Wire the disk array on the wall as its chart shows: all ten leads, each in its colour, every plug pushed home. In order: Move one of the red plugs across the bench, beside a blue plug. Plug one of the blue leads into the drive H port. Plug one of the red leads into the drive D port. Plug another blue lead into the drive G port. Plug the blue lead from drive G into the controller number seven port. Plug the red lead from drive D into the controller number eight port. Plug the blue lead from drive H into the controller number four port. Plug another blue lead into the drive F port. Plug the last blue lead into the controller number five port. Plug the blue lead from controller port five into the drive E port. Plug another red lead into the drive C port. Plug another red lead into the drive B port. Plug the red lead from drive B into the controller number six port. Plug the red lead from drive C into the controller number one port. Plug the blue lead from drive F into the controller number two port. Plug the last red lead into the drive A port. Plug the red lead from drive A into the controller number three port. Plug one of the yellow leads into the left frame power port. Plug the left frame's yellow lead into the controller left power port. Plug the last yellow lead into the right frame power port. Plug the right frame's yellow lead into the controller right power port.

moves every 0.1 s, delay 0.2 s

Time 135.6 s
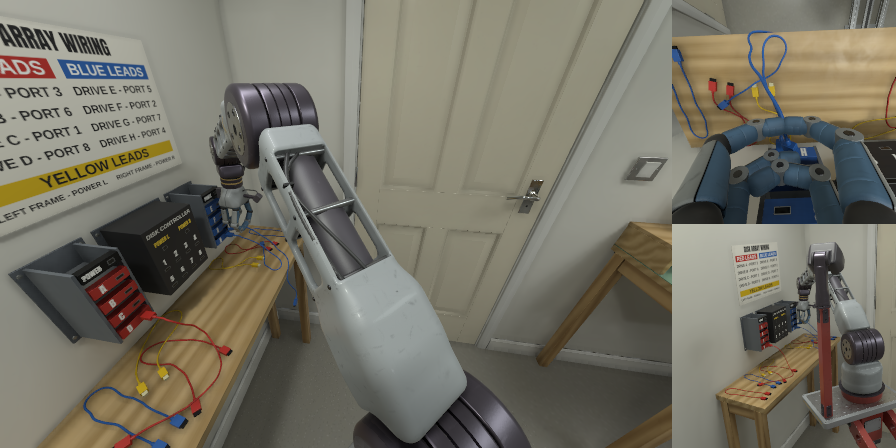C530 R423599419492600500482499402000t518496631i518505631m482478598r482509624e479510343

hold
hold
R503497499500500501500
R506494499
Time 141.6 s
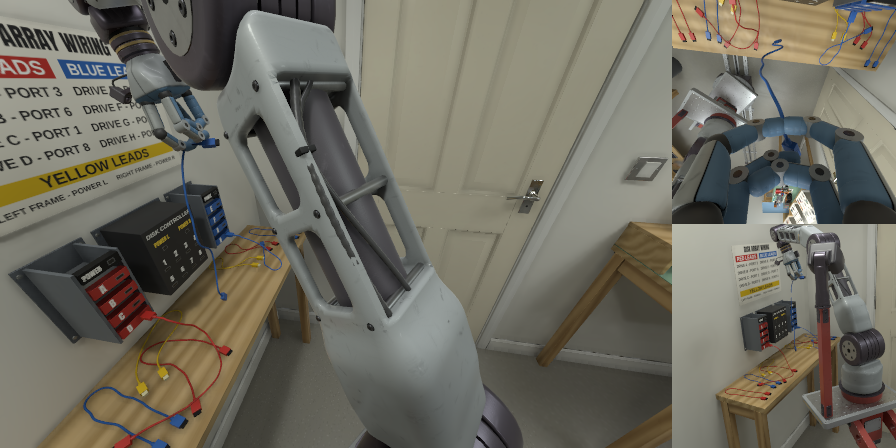C530 R436524371534594499503500600000t518496631i518505631m482478598r482509624e484485310

hold
hold
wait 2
R500500501
R500500504500501501500
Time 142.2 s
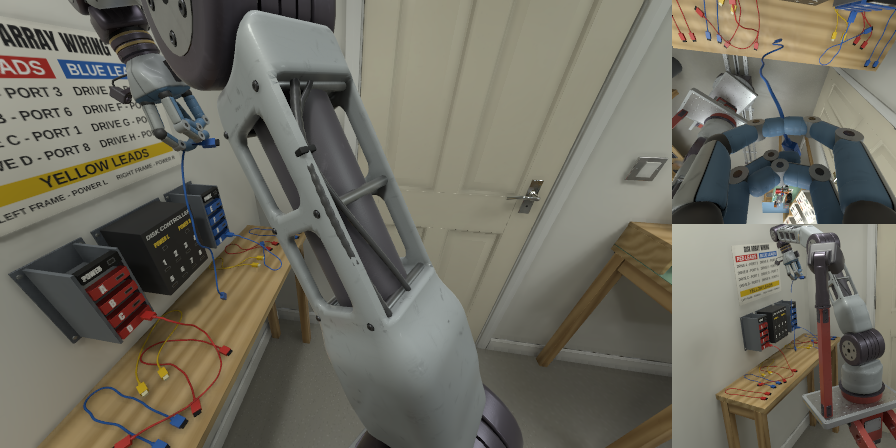C530 R436524371534594499503500600000t518496631i518505631m482478598r482509624e484485310

R502501508500504502500
R504502516500507503500
R506503525500511505500
R508504534501515506500
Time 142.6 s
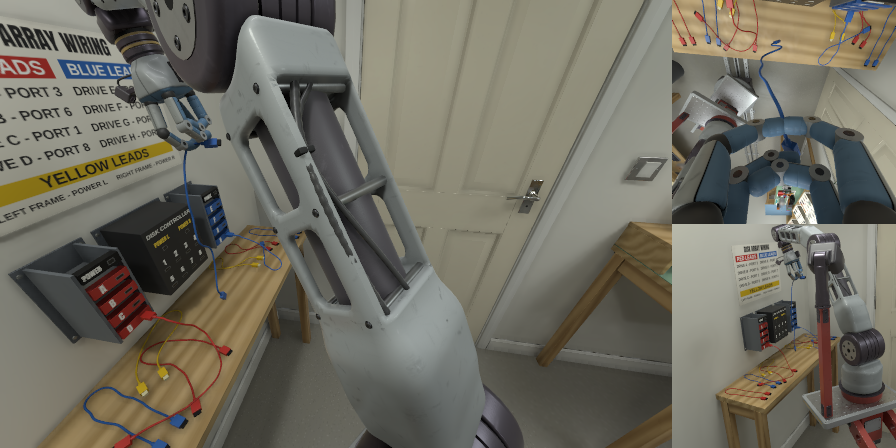C530 R437524374532595497509500600000t518496631i518505631m482478598r482509624e484486313

R510505540502518507500
R511506542502518508500
R511506541503518508500
R509505534503515506500
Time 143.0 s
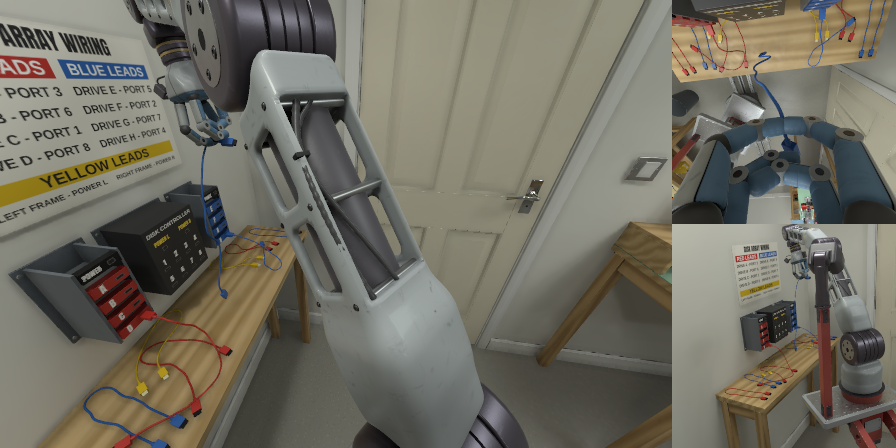C530 R440526389521597493532500595000t518496631i518505631m482478598r482509624e485491323

R507505526502512505500
R504506517502508503500
R502506510501504502500
R500506504501502501500
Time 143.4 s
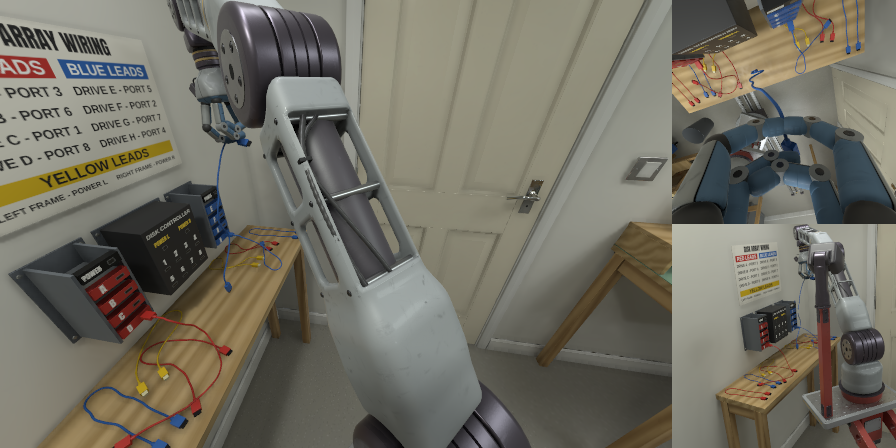C530 R443529401513599493548500588000t518496631i518505631m482478598r482509624e486495331

R500505501
R499505499
R499506499
R499506499
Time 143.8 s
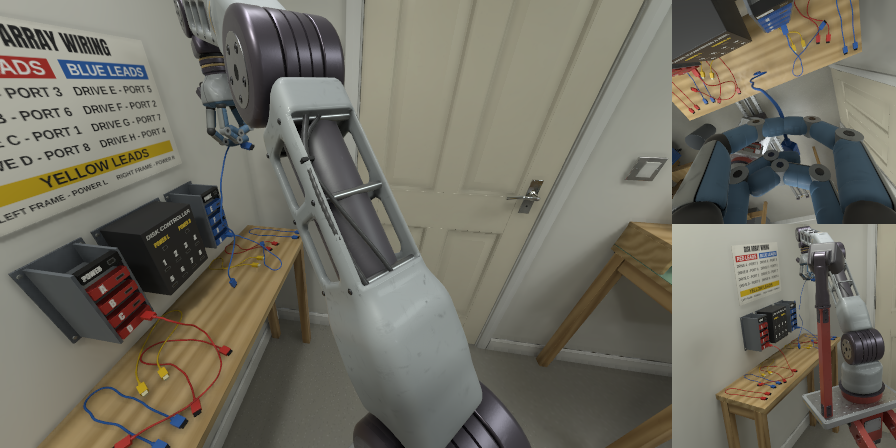C530 R443531402512599493550500587000t518496631i518505631m482478598r482509624e487495330

R499505500
R499506500
R500506500
R500505500
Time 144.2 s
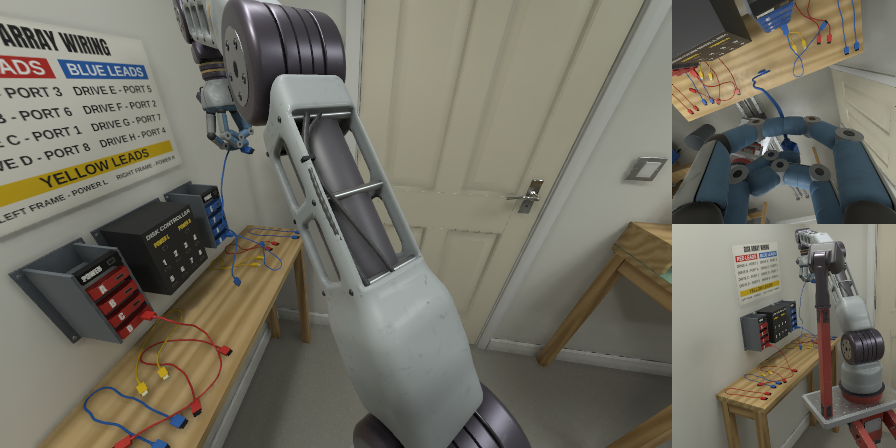C530 R443534401512599493550500587000t518496631i518505631m482478598r482509624e487494330

R499505500
R499506499
R499507499
R498509498
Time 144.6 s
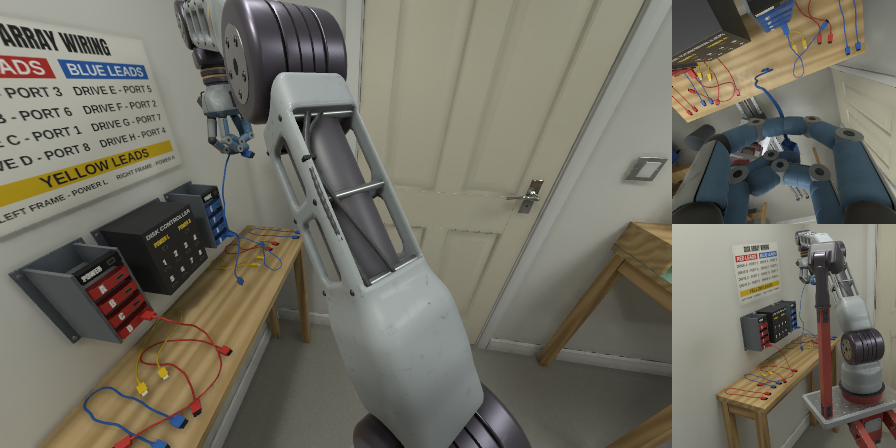C530 R443536401512599493550500587000t518496631i518505631m482478598r482509624e488493329

R496513496500499500500
R494517493
R493522490500499500500
R491526488500499500500
